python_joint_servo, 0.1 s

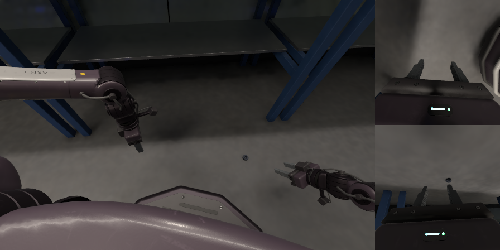R joints 74 78 -124 97 -5 9 -115, 457 -340 109, 48 42 -77, -66 75 0, 49. L joints 110 62 -127 120 -68 -1 -93, 388 274 232, 0 0 -100, -85 -53 0, 68. Torso joints 79. Base. Camera 124 15 781, 57 13 -81, 21 -98 0
right.servo_j([1.284, 1.361, -2.160, 1.697, -0.079, 0.151, -2.010])
right.gripper.move(0.049)
left.servo_j([1.922, 1.075, -2.224, 2.090, -1.195, -0.021, -1.621])
left.gripper.move(0.068)
torso.move(0.079)
base.move(0.000, 0.000, 0.000)

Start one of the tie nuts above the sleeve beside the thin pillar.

right.servo_j([1.184, 1.194, -2.146, 1.528, 0.092, 0.347, -2.067])
